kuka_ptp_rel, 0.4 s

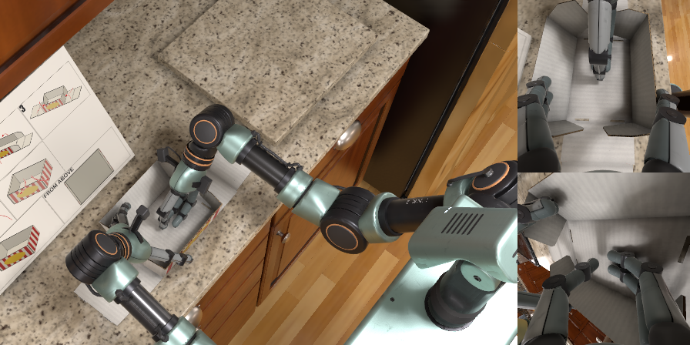R joints 34 -13 68 26 -98 99, 577 3 937, -2 59 -81, 3 -80 -59, 12, tips 0 -16 145, 12 13 146, -12 13 147. L joints 29 -5 81 35 -102 14, 568 54 966, 4 -63 -78, -100 -4 -2, 126, tips 0 82 142, 12 -80 143, -12 -82 142. Torso joints 788. Base. Camera 87 456 2425, 25 -39 -89, -77 -63 6

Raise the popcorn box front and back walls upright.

R: GRIP(23.4)
R: SET_index({index_x 0.0, index_y 1.0, index_z 0.1})
R: SET_middle({middle_x 0.0, middle_y 1.0, middle_z 0.1})
L: PTP_REL {A1 1.14, A2 -0.45, A3 -1.37, A4 -1.39, A5 -0.42, A6 0.05}
